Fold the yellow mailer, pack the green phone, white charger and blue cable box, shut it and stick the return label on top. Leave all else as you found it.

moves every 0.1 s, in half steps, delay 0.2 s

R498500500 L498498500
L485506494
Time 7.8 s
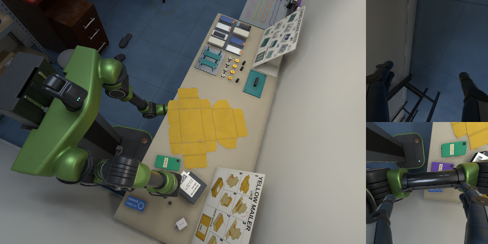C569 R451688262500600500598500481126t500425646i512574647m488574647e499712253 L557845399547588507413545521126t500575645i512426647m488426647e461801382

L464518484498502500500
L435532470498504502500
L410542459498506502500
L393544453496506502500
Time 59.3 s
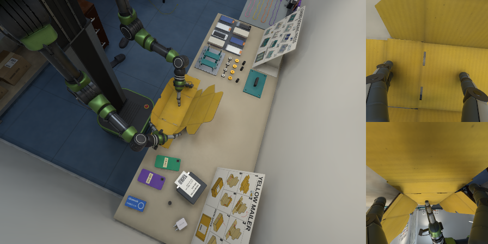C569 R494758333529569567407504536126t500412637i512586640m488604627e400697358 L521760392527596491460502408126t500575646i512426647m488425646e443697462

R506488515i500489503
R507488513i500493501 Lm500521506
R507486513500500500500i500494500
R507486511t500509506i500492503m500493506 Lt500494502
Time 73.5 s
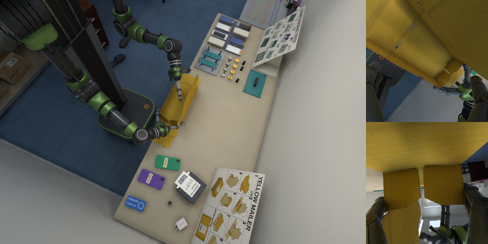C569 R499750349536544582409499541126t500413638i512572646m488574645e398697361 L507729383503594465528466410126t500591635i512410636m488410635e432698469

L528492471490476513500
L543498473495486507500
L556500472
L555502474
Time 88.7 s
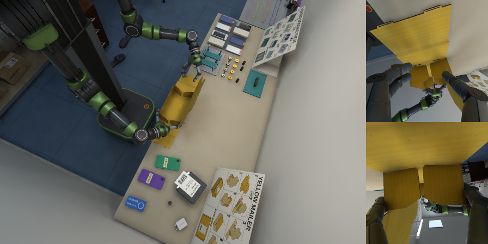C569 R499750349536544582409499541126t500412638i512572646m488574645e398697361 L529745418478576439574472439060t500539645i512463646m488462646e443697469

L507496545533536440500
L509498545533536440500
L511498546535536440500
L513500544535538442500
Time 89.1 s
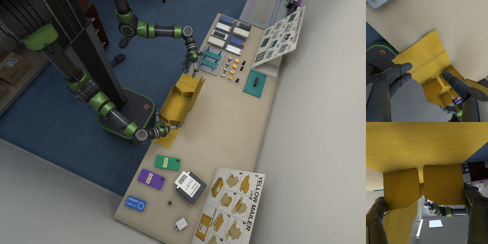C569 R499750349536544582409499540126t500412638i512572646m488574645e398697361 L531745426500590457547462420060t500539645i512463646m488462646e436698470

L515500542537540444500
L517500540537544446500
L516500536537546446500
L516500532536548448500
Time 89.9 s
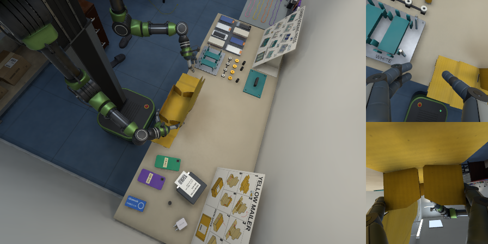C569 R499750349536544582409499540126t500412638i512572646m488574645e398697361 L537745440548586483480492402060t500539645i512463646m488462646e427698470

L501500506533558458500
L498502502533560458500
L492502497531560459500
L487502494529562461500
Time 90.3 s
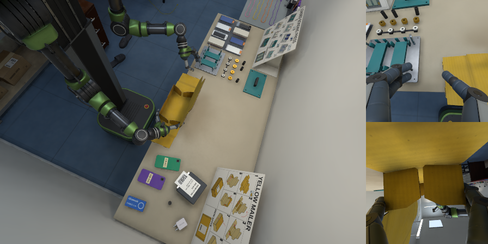C569 R499750349536544582409499540126t500412638i512572646m488574645e398697361 L539745443565574481452520415060t500539645i512463646m488462646e425698470

L479500489527562463500
L475500487526564465500
L468500484526566467500
L462500483524568467500
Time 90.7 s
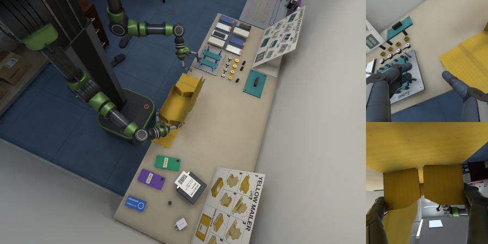C569 R499750349536544582409499540126t500412638i512572646m488574645e398697361 L538745442572562468433548443060t500539645i512463646m488462646e423698470

L454502484524570469500
L450506484522570470500
L443510485519570474500
L443518487517566478500
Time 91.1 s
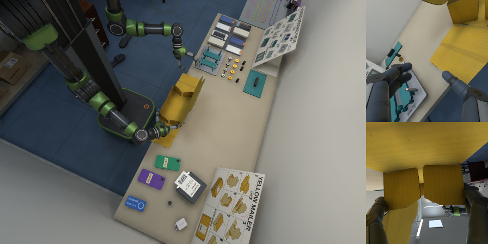C569 R499750349536544582409499540126t500413638i512572646m488575645e398697361 L533745439568555451429566475060t500539645i512463646m488462646e421697470

L451532490512554481500
L467546492508538483500
L485560494504522486500
L499566494499510488500
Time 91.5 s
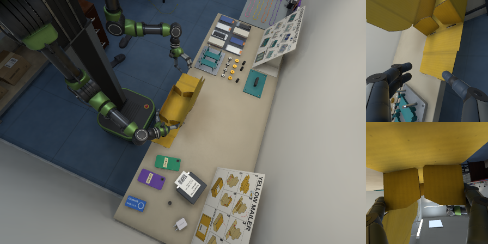C569 R499750349536544582409499540126t500413638i512572646m488574645e398697361 L522748436550552431439578514060t500539645i512463646m488462646e419697469

L515550492496502485500
L527526489494498483500
L530508487494498483500
L523500491495498487500
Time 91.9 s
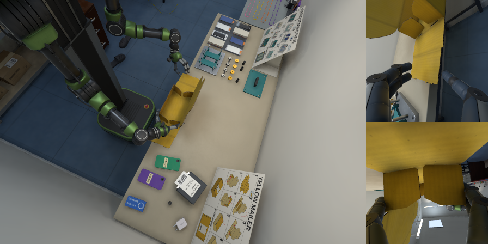C569 R499750349536544582409499540126t500413638i512572646m488575645e398697361 L521759434547548426447583520060t500539645i512463646m488462646e420697469

L513498495497500492500
L504498498
hold
hold
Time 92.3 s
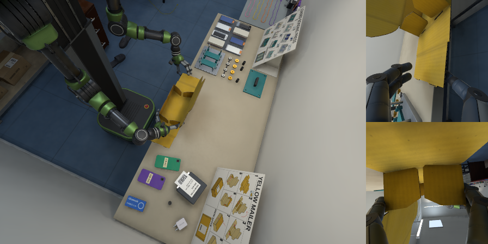C569 R499750349536544582409499540126t500413638i512572646m488575645e398697361 L526760432551541425454587517060t500539645i512463646m488462646e422698470

L502478504491496509500
L507458507482492518500
L511436509472486529500
L509428505468486532500
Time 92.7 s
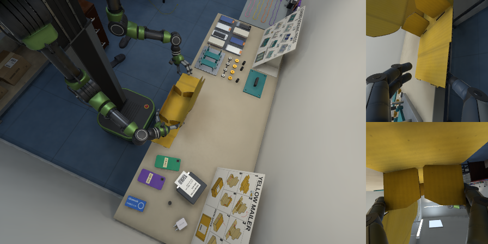C569 R499750349536544582409499540126t500413638i512572646m488574645e398697361 L526758432551540424452587514060t500539645i512463646m488462646e422698470

L504424496465484536500
L501428488463484540500
L497432477463484542500t500499501
L494438469463484542500
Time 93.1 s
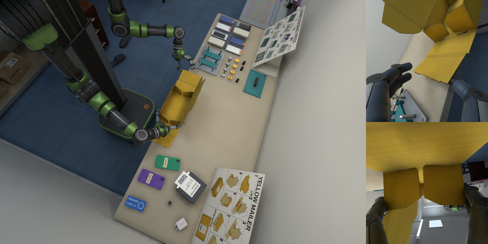C569 R499750349536544582409499540126t500412638i512572646m488575645e398697361 L527746433551536422436576493060t500540645i512463646m488462646e425698469

L489444460463484544500
L485454454465484544500
L484468452468484547500
L484482452474484549500
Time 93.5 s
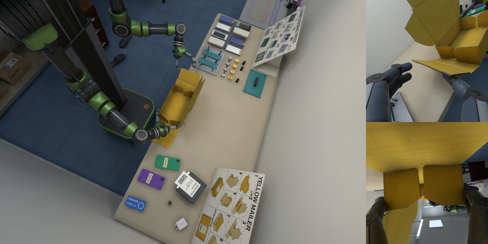C569 R499750349536544582409499541126t500412638i512572646m488575645e398697361 L527735427550532420420553471060t500540646i512463646m488462646e427698469

L485492456480484552500
L487498460485486555500
L488502466491486555500t500500499
L489504471497488556500
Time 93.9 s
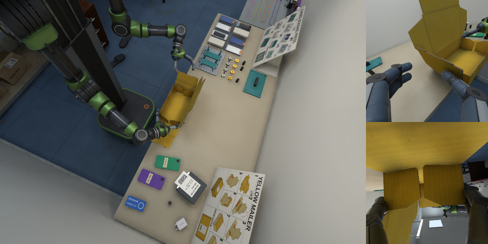C569 R499750349536544582409499541126t500412638i512572646m488575645e398697361 L524732419548535420413523457059t500539646i512463646m488462646e427698470

L489506475501488557500
L489506477501490559500
L489508477501490559500
L485510474501492559500t500502500
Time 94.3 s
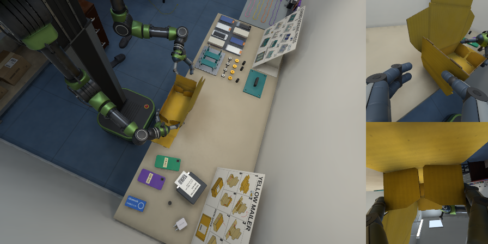C569 R499750349536544582409499541126t500412638i512572646m488575645e398697361 L522734414540550423414492450058t500538645i512463646m488462646e429698470

L479514469501494559500
L474516467501496559500t500503501
L468518464501498559500
L466518462501498559500
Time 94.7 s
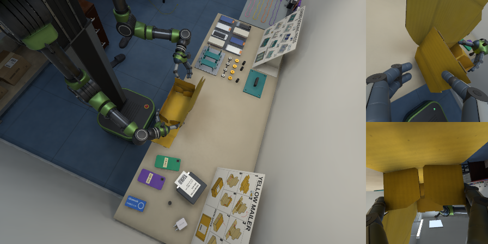C569 R499750349536544582409499541126t500412638i512572646m488575645e398697361 L519736409523562425424463446058t500538645i512463646m488462646e434698470

L466520462503498557500t500504501
L468520462508498553500t500505500
L476520467517494540500t500505500
L481520472529492528500
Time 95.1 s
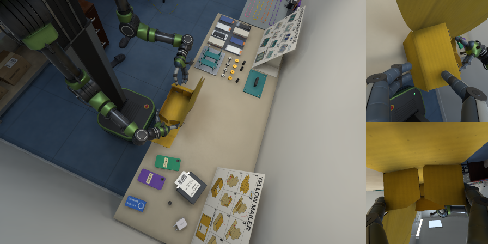C569 R499750349535544583408499540126t500413638i512572646m488575645e398697360 L514739403502567426442440445059t500538646i512463646m488462646e438698469

L489522477543490513500
L494522479550488504500
L498522482555488494500
L498522484556488488500t500499500
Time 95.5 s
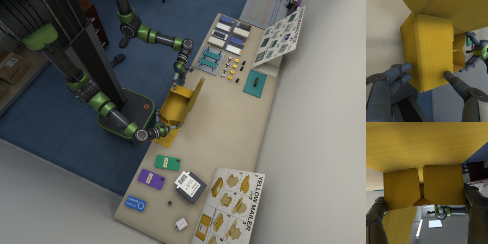C569 R499750349535544583408499540126t500413638i512572646m488575645e398697360 L510743398492579439455443431063t500542645i512463646m488462646e440698468

L500518486548490488500t500498500
L499514490536492488500
L498508496521496492500t500497501
hold
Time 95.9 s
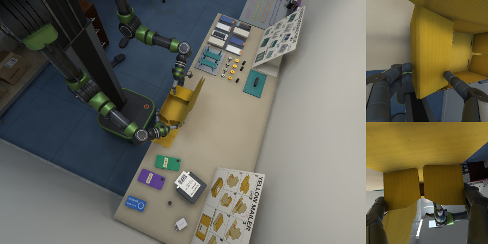C569 R499750349536544583408499540126t500412638i512572646m488575645e398697360 L511747396499593463458467416062t500542645i512463646m488462646e439698466

L500504500
Lt500498500
Lt500498500
Rt500511506 L500502502t500499500i500501500m500501500
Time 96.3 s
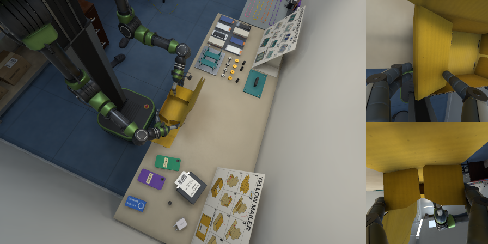C569 R499750349536544583408499540126t500412638i512573646m488575645e398697360 L511748396503596472458476412061t500540646i512463646m488462646e439698466

Rt500505503i500496502m500496502 L500502502502500498500i500505501m500509501
Rt500500499i500501500m500500501 L498504502506498497500t500500499m500510501
Rt500499499i500502500m500502500 L498508502513498495500i500505500m500505500
Rt500498498i500502500m500502500 L498510502517496492500i500505500
Rt500496497i500503499m500502499 L498512502521496490500t500498500i500501499m500502499
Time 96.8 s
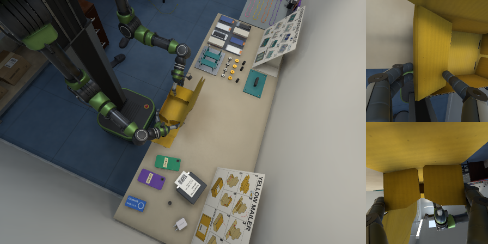C569 R499750349536544583408499540126t500411637i512574646m488576645e398697360 L511748396503596473458477412056t500540646i512466647m488467647e439698466

L496512502523494489500t500494500i500504499m500505499
Rt500497498i500502499 L496512502525494489500m500505499
L498512502525496489500t500494500i500503500m500505500
L500512502525496489500t500495500i500504500m500505500
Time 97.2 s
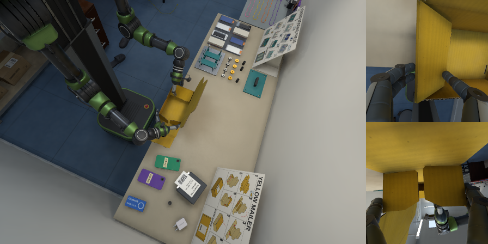C569 R499751349536544582408499540126t500407634i512577645m488580643e398697361 L511750396509598485460490409051t500538645i512469646m488470646e439698466

Rt500503502i500496502m500495502 L500512502525496489500i500504500m500505500
Rt500508504i500492503m500492503 L500510502521496490500t500496500i500504500m500506500
Rt500512507i500488504m500488505 L500508500517498492500t500496499i500504499m500506499
Rt500511506 L500506500511498495500t500495499i500505499m500507499
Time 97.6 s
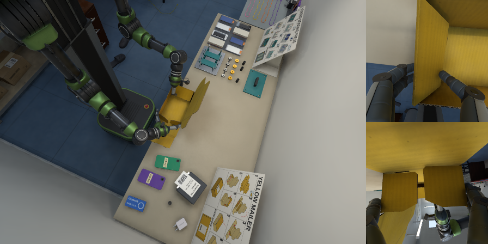C569 R499750349536544582409499540126t500406633i512577645m488580643e398697361 L511752397515599500462506408041t500532645i512473646m488474646e439698464

Rt500508505i500492503 Lt500494499i500506499m500507498
Rt500505503i500495502m500496502 Lm500507499
Rt500503502i500497501m500498501 Lt500495499i500506499
Rt500502502i500498501m500499501 Lt500498500i500504500m500505499
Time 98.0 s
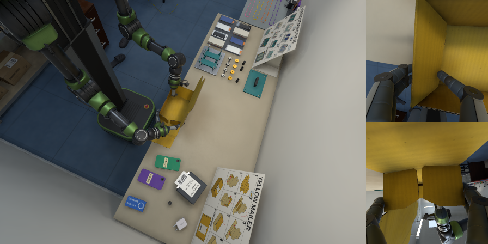C569 R498750349536544582409499540126t500411636i512571647m488574646e398697361 L511753397519598509464515408035t500528644i512476646m488476646e440697463

Rt500501501i500499501m500499501 L498500500t500501501i500502501m500503500
Rt500501501 Lt500497500i500506499m500508498
Rt500501500i500499500m500499501 L500500504498500502500t500492498i500509497m500511497
L499500506496502502500t500489497i500512496m500514496
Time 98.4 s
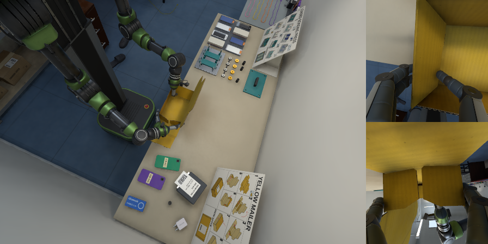C569 R498750349536544582409499540126t500410636i512572647m488576645e398697361 L511753397519598509464516408033t500527644i512476646m488477646e440697463

Ri500499500 L501500508494502503500t500489497i500512497m500514496
Rt500501501 L501498508492502503500t500491498i500511498m500513497
Ri500501500 L501496508492500503500t500492498i500511498m500512497
L501496508490500503500t500491498i500511497m500512497
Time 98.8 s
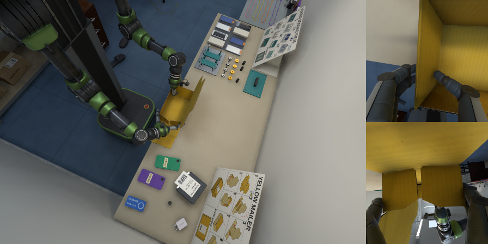C569 R499750349536544582409499540126t500409635i512572647m488577645e398697361 L511754398518598507463514408020t500520643i512482645m488483645e440698464

L501496508489502505500t500489497i500510497m500512497
Rm500498500 L503494508487502505500t500487496i500510497m500512496
L503492508487502505500t500485495i500511497m500512496
L501494508485502504500t500484494i500511496m500513495
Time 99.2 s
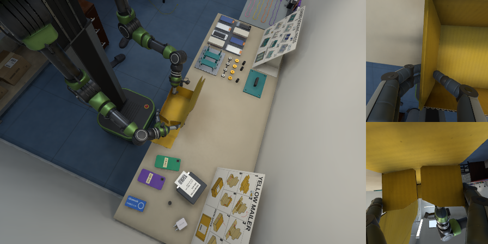C569 R499750349536544582409499540126t500408635i512573647m488577646e398697361 L512753399516599502463508408015t500520644i512486645m488487645e439698465

L501494508487502505500t500483493i500512496m500513495
L501496508489502505500t500482493m500514495
Lt500481492i500512495
Lt500480492i500512495m500514495
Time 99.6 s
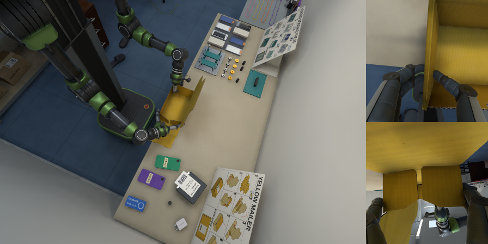C569 R499750349536544582409499540126t500409635i512573647m488576645e398697361 L512752400513599494461500408013t500519644i512488645m488489645e438698466

Lt500479491i500513495m500515494
hold
Lt500478490i500514494m500516493
L498498502498500500500
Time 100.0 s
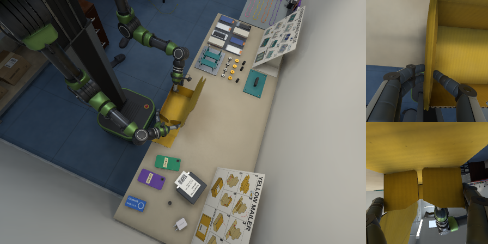C569 R499751349536544582409499540126t500409635i512573647m488575645e398697361 L512752400512599492461497408012t500518644i512489645m488490645e439698466

Lt500476489i500515494m500517493
Lt500476488i500516493
Lt500475488m500518492
L498498502496500502500
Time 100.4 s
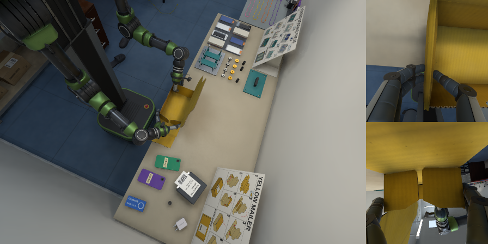C569 R499751349536544582409499540126t500409635i512573647m488575645e398697361 L512752400512599491461497408011t500518644i512490645m488490645e438698466

L500498502492502503500t500474487i500517493m500518492
L500498504485502506500
L500498504481504508500
Ri500499500 L499498506477502509500
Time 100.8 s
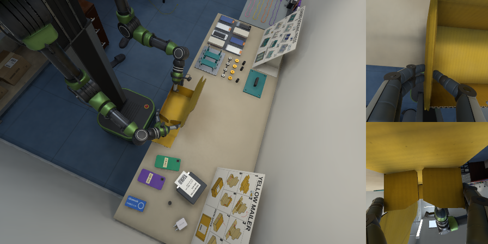C569 R499750349536544582409499540126t500409635i512573647m488575645e398697361 L512752401511599490461495408010t500518644i512490644m488491644e438698466

L499498506477504509500
L499498506477504509500
L499498506479504510500
L500498504481502508500
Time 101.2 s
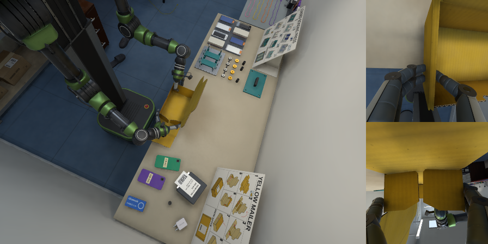C569 R499750349536544582409499540126t500409635i512573647m488575645e398697361 L512752401506597478460482410010t500518644i512491644m488492644e438698467

L500498504485502506500t500473486i500515493m500515494
hold
hold
L498498500498500500500
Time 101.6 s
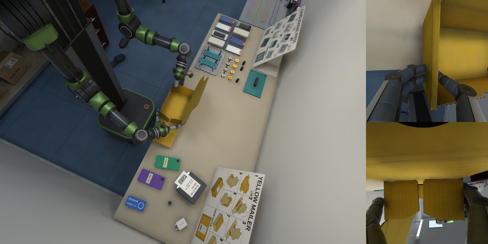C569 R499751349536544582409499540126t500409636i512573647m488575645e398697361 L512752401501595469459472413010t500519644i512491644m488492643e439698467

hold
hold
hold
L498498502502500498500t500472485i500514494m500514495
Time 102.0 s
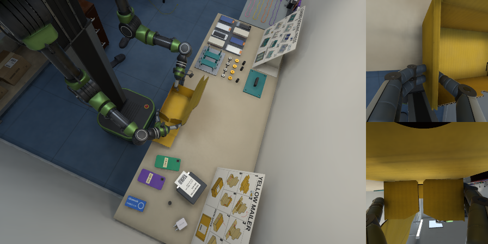C569 R499750349536544582409499540126t500409636i512573647m488575645e398697361 L512752401500594467459470414010t500519644i512491644m488493643e439698467

L498498500506500497500
L498498498513498495500
L498498498517498492500
L498498498519496490500
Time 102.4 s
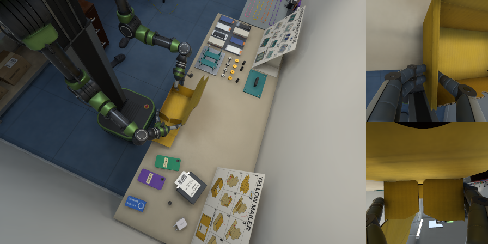C569 R499750349536544582409499540126t500409636i512573647m488575645e398697361 L512752401502595470459473413010t500519644i512491644m488492644e439698467

L496498498519496490500
L496498498521496490500
Rt500502501m500499501 L496498496521498490500
L496500496521498490500
